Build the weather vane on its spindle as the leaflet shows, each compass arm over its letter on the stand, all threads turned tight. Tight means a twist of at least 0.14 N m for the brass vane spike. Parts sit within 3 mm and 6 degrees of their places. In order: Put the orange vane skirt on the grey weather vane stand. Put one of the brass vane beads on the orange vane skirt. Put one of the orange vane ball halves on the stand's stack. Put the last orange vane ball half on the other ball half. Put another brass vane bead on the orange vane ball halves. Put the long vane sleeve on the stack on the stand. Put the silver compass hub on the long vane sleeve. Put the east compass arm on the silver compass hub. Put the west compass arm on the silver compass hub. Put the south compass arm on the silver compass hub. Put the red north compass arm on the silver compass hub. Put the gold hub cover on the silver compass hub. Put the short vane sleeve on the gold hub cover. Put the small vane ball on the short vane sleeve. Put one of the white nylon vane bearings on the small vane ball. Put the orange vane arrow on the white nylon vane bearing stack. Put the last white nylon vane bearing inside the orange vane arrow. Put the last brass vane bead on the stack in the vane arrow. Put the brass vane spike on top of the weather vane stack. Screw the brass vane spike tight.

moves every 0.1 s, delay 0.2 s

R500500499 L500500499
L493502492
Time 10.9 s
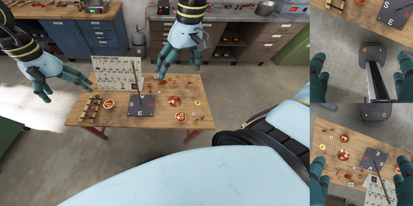C557 R521555317500600500406500466111t519434631i519566631m481566631r481434631e592501287 L427568303500600500594500534112t519566631i519434631m481434631r481566631e387525239

L481505483
R500499498 L467508471
L457511463
L452513459
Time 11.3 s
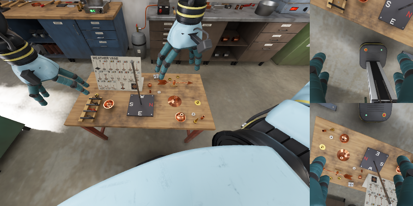C557 R521555317500600500406500466111t519434631i519566631m481566631r481434631e592500287 L423569300500600500594500534112t519566631i519434631m481434631r481566631e385526236

L451514458
L451514458
L451514459
L451513459
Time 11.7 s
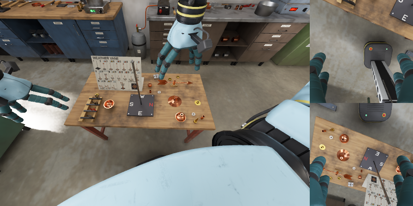C557 R521555317500600500406500466111t519434631i519566631m481566631r481434631e592501288 L406574286501600501594499534112t519566631i519434631m481434631r481566631e379534219

L451513458
L451513458
L452513458
L457512462
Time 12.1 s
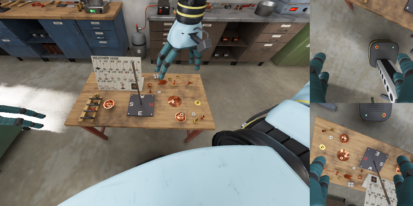C557 R521555317500600500406500466111t519434631i519566631m481566631r481434631e592500288 L388579272501600501594499534112t519566631i519434631m481434631r481566631e378543200

Re499500501 L465510469e509516475
L477506479
R502500500 L489503490
hold
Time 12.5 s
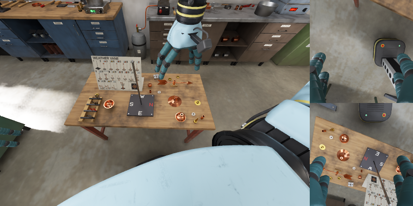C557 R521555318500600500406500466111t519434631i519566631m481566631r481434631e592501288 L374583259501600501594499534112t519566631i519434631m481434631r481566631e382550187

L500499499
hold
hold
hold
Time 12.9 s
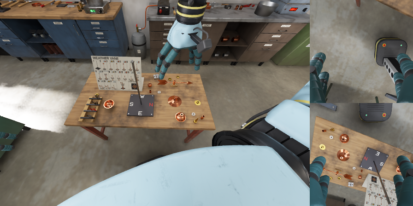C557 R521555318500600500406500466111t519434631i519566631m481566631r481434631e592501288 L371584258500600500594500534112t519566631i519434631m481434631r481566631e382551185

hold
L502499499
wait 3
B501500500
B507498498
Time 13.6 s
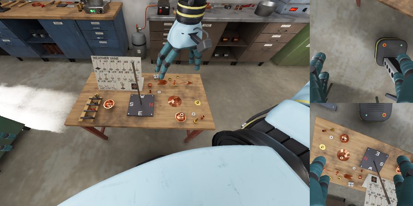C557 R521555318500600500406500466111t519434631i519566631m481566631r481434631e592501288 L372584258500600500594500534112t519566631i519434631m481434631r481566631e382551185

B516494495
B527490491
B537486488
B545483485
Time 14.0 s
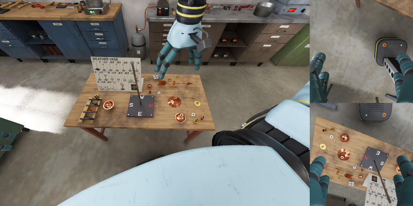C557 R521555318500600501406500466111t519434631i519566631m481566631r481434631e592501290 L372584258500600501594500534112t519566631i519434631m481434631r481566631e383551187

B550481484
B552481483
B553480483
B551481483
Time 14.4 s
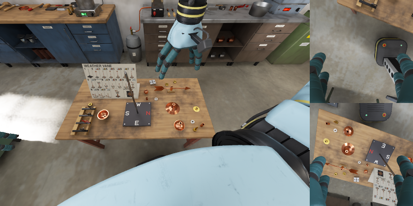C557 R522555318500600500406500466111t519434631i519566631m481566631r481434631e592501288 L372584258500600500594500534112t519566631i519434631m481434631r481566631e382551185

B546483485
L502498498 B540485487
B532488490
B522492493
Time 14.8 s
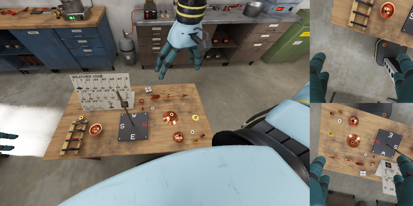C557 R522555317500600500406500466111t519434631i519566631m481566631r481434631e592501287 L372584257500600500594500534112t519566631i519434631m481434631r481566631e383551184

B510497496
hold
hold
hold
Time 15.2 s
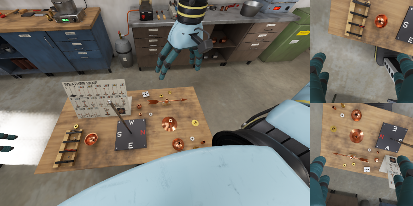C558 R522555317500600500406500466111t519434631i519566631m481566631r481434631e592500286 L372583256500600500594500534112t519566631i519434631m481434631r481566631e383551183

hold
hold
hold
hold
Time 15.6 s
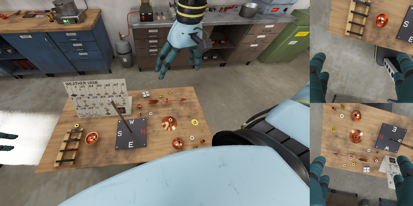C557 R521555318500600500406500466111t519434631i519566631m481566631r481434631e592501289 L372583258500600500594500534112t519566631i519434631m481434631r481566631e382551186

hold
hold
hold
hold
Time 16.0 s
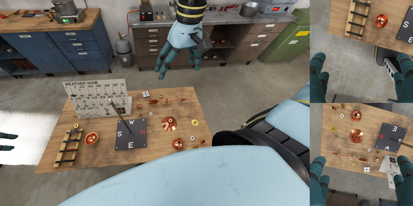C557 R521555318500600500406500466111t519434631i519566631m481566631r481434631e592501288 L372583257500600500594500534112t519566631i519434631m481434631r481566631e382551185

R514495505
R528489511
R538488522
R541491533
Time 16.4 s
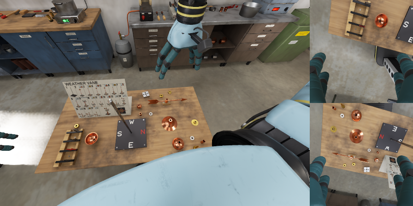C557 R523555318500600500406500466111t519434631i519566631m481566631r481434631e593501288 L372584258500600500594500534112t519566631i519434631m481434631r481566631e383551185

R538497544e509515507
R532503552
R526508556
R521511557
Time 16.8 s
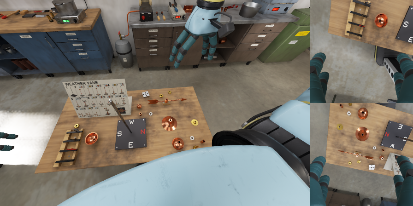C557 R535551329499600499406499466111t519434631i519566631m481566631r481434631e599506288 L372583258500600500594500534112t519566631i519434631m481434631r481566631e382551186

R518512556
R515513555
R512512547
R508510536
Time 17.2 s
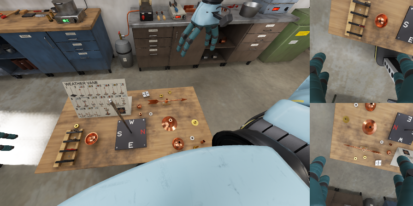C557 R543555349500600498406499466111t519434631i519566631m481566631r481434631e595508293 L372583257500600500594500534112t519566631i519434631m481434631r481566631e382551185

R505506521
hold
R502500502
hold
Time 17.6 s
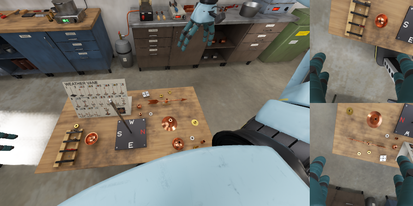C557 R546559363500600499406499466111t519434631i519566631m481566631r481434631e588509299 L372583257500600500594500534112t519566631i519434631m481434631r481566631e382551185

hold
hold
hold
R500500499501500501500
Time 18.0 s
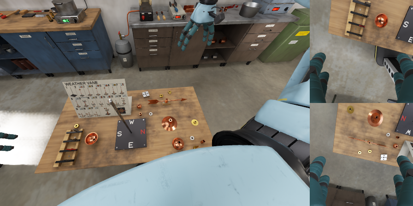C557 R546559364500600500406500466111t519434631i519566631m481566631r481434631e588509300 L372583257500600500594500534112t519566631i519434631m481434631r481566631e382551185

R499498499501498503500
R498496499503496508500
R495493500505493515500e514501491
R492490502508491522500e519500485
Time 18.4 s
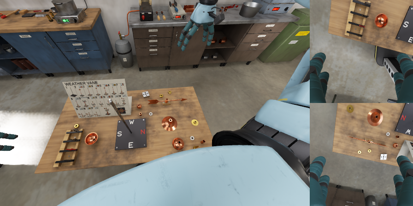C557 R546558364498600501406498465111t519434631i519566631m481566631r481434631e590509299 L372583257500600500594500534112t519566631i519434631m481434631r481566631e383551185

R488485503512489528500e524500479
R485477504517488534500e529504475
R483467506523489540500e534509472
R483456508528491545500e536516470
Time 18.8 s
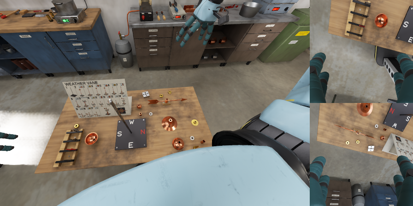C557 R542555365475597508413481455111t519434631i519566631m481566631r481434631e595510295 L372583257500600500594500534112t519566631i519434631m481434631r481566631e382551185

R485445511533496548500e537524470
R492437514536503550500e536532472
R501434516537511550500e533540476
R511439518533519547500e529547482
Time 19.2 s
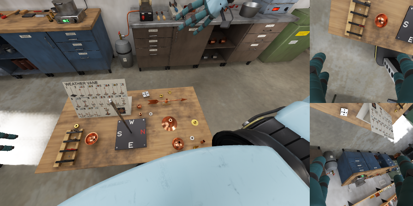C557 R535541369430565529436459436111t519434631i519566631m481566631r481434631e607514284 L372583257500600500594500534112t519566631i519434631m481434631r481566631e382551185

R517452518525525543500e522552491
R516472518515529536500e514554501
R505497515503529526500e507553510
R488524511491526514500e498552520
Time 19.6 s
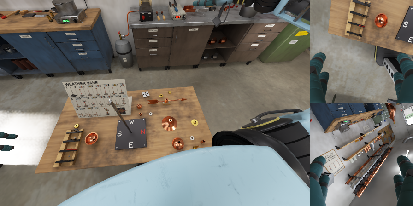C557 R536517376419500558448454428111t519434631i519566631m481566631r481434631e617529277 L372583258500600500594500534112t519566631i519434631m481434631r481566631e382551185

R472552506480521502500e490548530
R463579501471516489500e483541534
R458598493466510477500e478527536
R458605480464503468500e476516535
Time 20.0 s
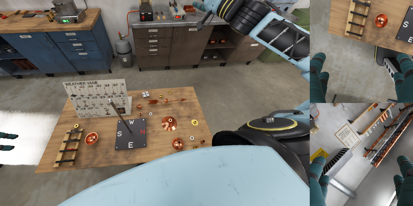C557 R535522382443488582440438449111t519434631i519566631m481566631r481434631e618547283 L372584258500600500594500534112t519566631i519434631m481434631r481566631e382551185

R462600467466496462500e474509534
R469589455469491460500e474505531
R478574450473487460500e473501529
R487558450477486463500e476497525
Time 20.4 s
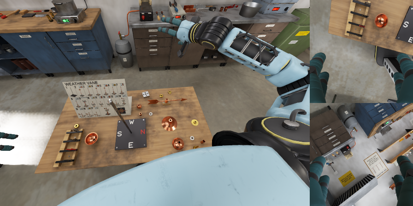C557 R521559376455539580417448479111t519434631i519566631m481566631r481434631e610554294 L372583257500600500594500534112t519566631i519434631m481434631r481566631e382551185

R495544455481486467500e479494521
R500532463485488473500e481494517
R503521473490491480500e486495512
R504512484493494487500
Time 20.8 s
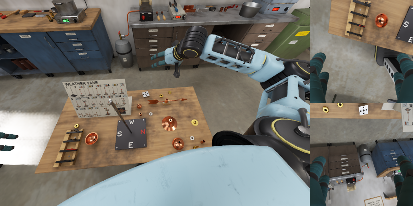C557 R515583359471577557405484474111t519434631i519566631m481566631r481434631e602554303 L372583257500600500594500534112t519566631i519434631m481434631r481566631e382551185

hold
R502501498
hold
hold
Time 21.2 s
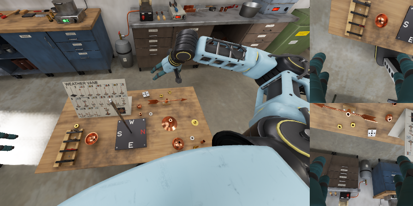C557 R516589351483587547406500466111t519434631i519566631m481566631r481434631e599552306 L372583257500600500594500534112t519566631i519434631m481434631r481566631e383551185

hold
hold
R502499498
hold
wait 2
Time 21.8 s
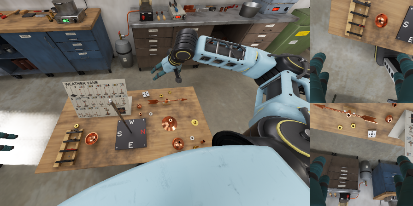C557 R516589351483587547406500466111t519434631i519566631m481566631r481434631e599552306 L372583257500600500594500534112t519566631i519434631m481434631r481566631e382551185

R492490490500494500500
R482480480500487500500
R473471470500481500500
R467467465500478500500
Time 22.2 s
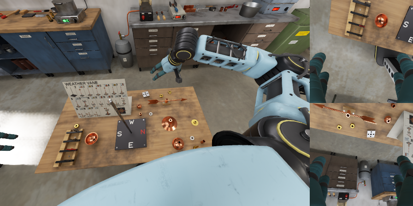C557 R514587349481587546407500462111t519434631i519566631m481566631r481434631e599552306 L372583257500600500594500534112t519566631i519434631m481434631r481566631e382551185

R464467461500475500500
R462468459500473500500
R461471457500472500500
R460474456500471501500e471489514
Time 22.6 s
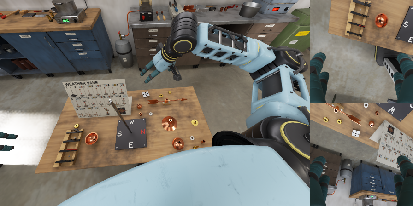C557 R502576337470587540421501438111t519434631i519566631m481566631r481434631e594549310 L372583257500600500594500534112t519566631i519434631m481434631r481566631e382551185

R459478455500470501500e468490514
R458481454499470501500e465492514
R459486454499470500500e462494513
R460490455499471501500
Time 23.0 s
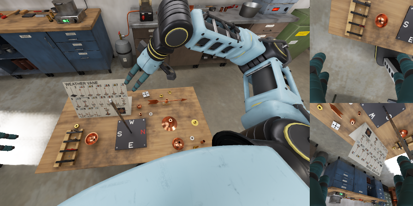C557 R487567321458587527448501415111t519434631i519566631m481566631r481434631e584546315 L372584257500600500594500534112t519566631i519434631m481434631r481566631e383551185

R466494460500475501500
R473496468500480501500
R485498480500487501500
hold
